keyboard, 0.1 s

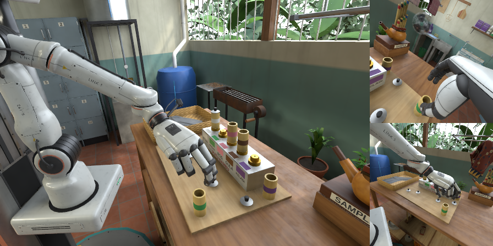R 17 404 499, 29 95 -10, 55 -25 -80, 72, tips 21 20 177, 34 113 178, 9 114 178, -14 58 94, -30 55 85. Base. Camera 568, -3 42 91, 100 7 0

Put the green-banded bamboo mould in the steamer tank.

> a2 f8 s4 i1 e2
